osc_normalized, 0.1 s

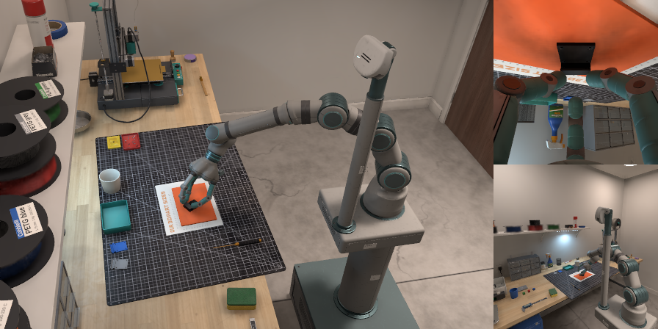R 157 742 50, -36 54 -76, -93 -16 32, 33, tips 0 -25 179, 23 13 179, -24 14 179. Camera -1205 845 1379, 74 -18 -64, -20 -98 4

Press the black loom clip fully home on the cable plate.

[-0.001, 0.004, -0.002, 0.000, 0.000, 0.000, 0.74, 0.000, 0.008, 0.000, 0.000, 0.000, 0.000, 0.007, -0.003, 0.000]
